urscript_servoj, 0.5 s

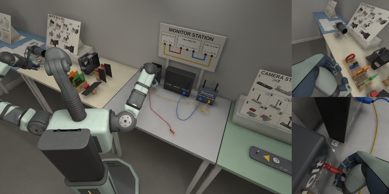R joints 128 26 11 83 33 -16 107, 612 -387 39, 72 18 -67, -43 -64 -63, 2, tips 12 28 90, 15 47 92, 6 38 52, -9 36 47. L joints 170 64 50 110 79 -13 29, 471 334 315, 45 -60 -67, -54 -77 33, 11, tips 15 -23 91, 15 -56 92, 5 -37 62, -8 -33 56. Torso joints 623. Base. Camera -449 -289 955, 70 -3 -71, -3 -100 1
servoj([2.2288, 0.4475, 0.1961, 1.4553, 0.5788, -0.2721, 1.8628]) # right
rq_move(249) # right
set_thumb([0.012, 0.028, 0.090]) # right
set_index([0.015, 0.047, 0.092]) # right
set_middle([0.006, 0.038, 0.052]) # right
set_ring([-0.009, 0.036, 0.047]) # right
servoj([2.9642, 1.1228, 0.8775, 1.9142, 1.3813, -0.2240, 0.5049]) # left
rq_move(220) # left
set_thumb([0.015, -0.023, 0.091]) # left
set_index([0.015, -0.056, 0.092]) # left
set_middle([0.005, -0.037, 0.062]) # left
set_ring([-0.008, -0.033, 0.056]) # left
set_torso([0.623])
set_base([0.000, 0.000, 0.0000])

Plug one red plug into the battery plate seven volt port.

servoj([2.2038, 0.4410, 0.1966, 1.4046, 0.5706, -0.2891, 1.8539]) # right
rq_move(255) # right
set_thumb([0.016, 0.046, 0.080]) # right
set_index([0.019, 0.029, 0.080]) # right
set_ring([-0.009, 0.036, 0.046]) # right
servoj([2.9557, 1.1141, 0.8771, 1.9095, 1.3747, -0.2241, 0.5078]) # left
rq_move(219) # left
set_middle([0.005, -0.036, 0.062]) # left
